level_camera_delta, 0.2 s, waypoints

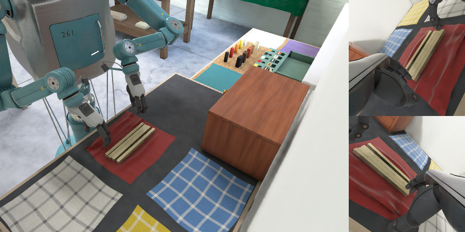R -232 636 588, 0 100 0, 82 0 -58, 84, tips 15 -3 124, 21 96 125, 4 96 126. L -111 625 737, 0 100 0, -56 0 83, 34, tips 15 -22 124, 21 -72 125, 4 -71 125. Base. Camera 687, 4 67 74, 100 -6 0

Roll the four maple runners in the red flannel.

R514498502500500500501t500500500i500500500m500500500 L518497495500515500500t500500500i500501500
